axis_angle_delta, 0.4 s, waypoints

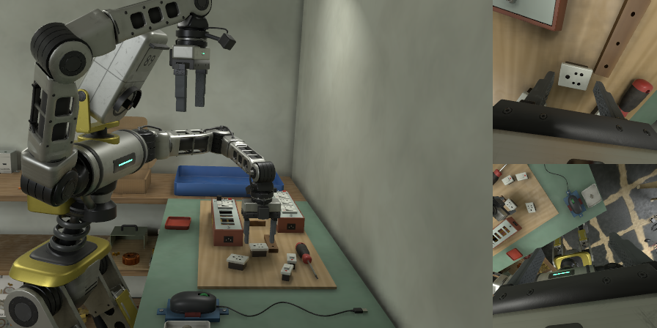R 323 -110 1291, 0 0 -100, 0 -100 0, 110. L 426 245 861, 0 0 -100, 93 38 0, 67. Base. Camera 660 -1086 1390, -20 95 -22, 97 22 5

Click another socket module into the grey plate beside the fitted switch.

right position: 0.0 0.0 0.0
left position: 0.0 0.1 -1.8; rotation: 0.19 0.32 0.93 0.2
